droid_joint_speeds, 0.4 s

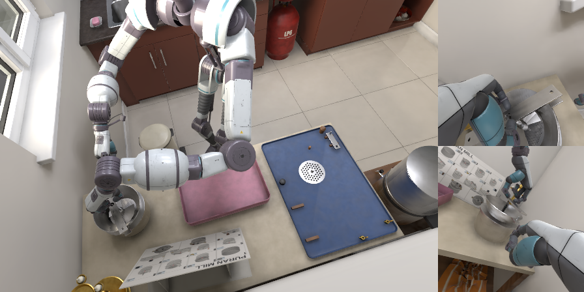R joints 40 44 -39 117 33 -52 20, 656 -118 102, 22 14 -97, 83 50 26, 0, tips 45 96 117, 40 136 150, 8 50 80. L joints 70 30 -49 93 45 -78 24, 796 82 188, -9 1 -100, -93 36 9, 14, tips 24 -34 134, 26 -80 136, 9 -56 78. Torso joints 514. Base. Camera 752 675 1113, -37 -35 -86, -56 83 -9

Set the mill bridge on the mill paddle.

[0.00, 0.00, 0.00, 0.00, 0.00, 0.00, 0.00, 1.00, 0.000, 0.000, 0.000, 0.000, 0.000, 0.000, 0.000, 0.000, 0.000, -0.05, -0.01, -0.01, -0.03, -0.03, 0.07, -0.01, 1.00, 0.000, 0.000, 0.000, 0.000, 0.000, 0.000, 0.000, 0.000, 0.000, 0.000, 0.000, 0.000, 0.000]
